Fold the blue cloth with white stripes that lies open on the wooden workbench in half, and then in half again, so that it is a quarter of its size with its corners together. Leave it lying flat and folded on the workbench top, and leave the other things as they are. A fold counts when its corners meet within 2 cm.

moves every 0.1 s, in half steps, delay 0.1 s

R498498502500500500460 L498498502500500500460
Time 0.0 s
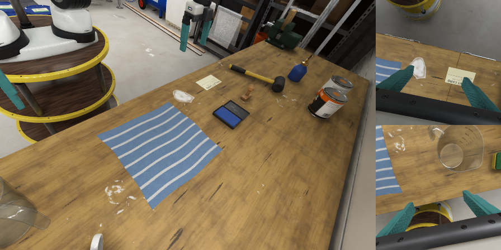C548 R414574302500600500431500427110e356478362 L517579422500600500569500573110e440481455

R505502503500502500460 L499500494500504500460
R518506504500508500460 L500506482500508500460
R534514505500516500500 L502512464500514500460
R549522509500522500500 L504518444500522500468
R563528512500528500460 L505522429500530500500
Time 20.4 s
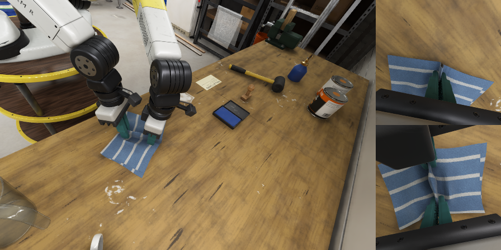C548 R467623336515599497482500402005e391500357 L488623332485599502483500402004e460530407

R496492501500500500490 L500490502
R496480501 L498478502
R496464499498500502500 L498464500496500499500
R497450495494500501500 L497450495494500501500
R496434489487500501500 L496434489487500501500
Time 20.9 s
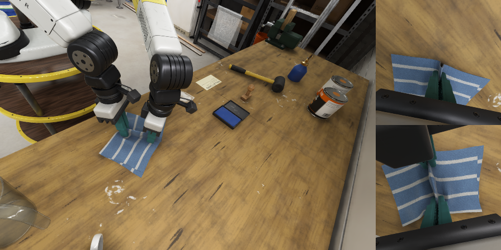C548 R467619336515599497482499402004e389498358 L488619332485599501483499402004e460528408

R494426482481502504500 L496424481481498502500
R493428476474502507500 L495428476474498505500
R492436470468502507500 L494436472470498506500
R491446467468504507500 L492446470468498507500
R492454470468504505500 L492454470466498507500
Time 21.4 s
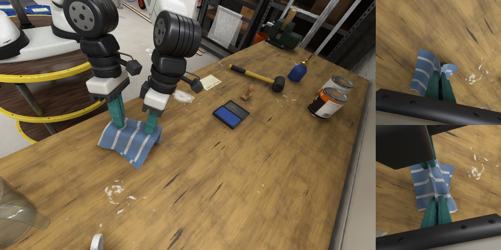C548 R466601330511597477482480404004e386489369 L487601326482597483484480403004e461518416

R493464474471502504500 L496464472470498506500
R494472478476502505500 L494472478477498503500
R493482484483502504500 L496482483483498502500
R494490490489500502500 L496488489487498501500
R497494497494500501500
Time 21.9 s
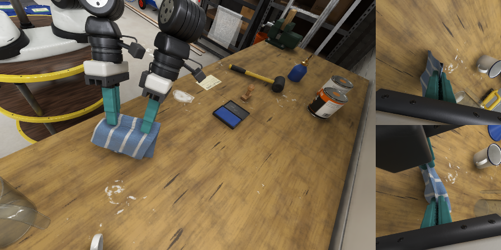C548 R465592323506589455481457412004e388486379 L486592320478589460487457411004e464515425

hold
L498496500
hold
L498498502
hold
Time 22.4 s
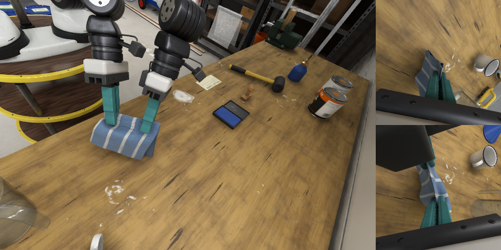C548 R465591323506588453481455413004e389486380 L486591319478588458488455412004e464514427

hold
hold
hold
hold
hold
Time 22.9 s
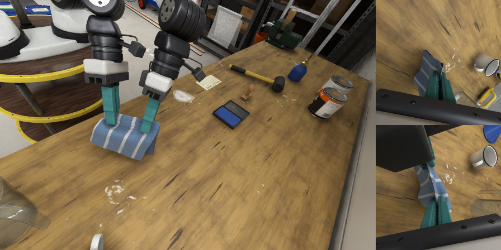C548 R465591323506588453481455413004e389486380 L486591319478588458488455412004e464514427

hold
hold
hold
hold
hold
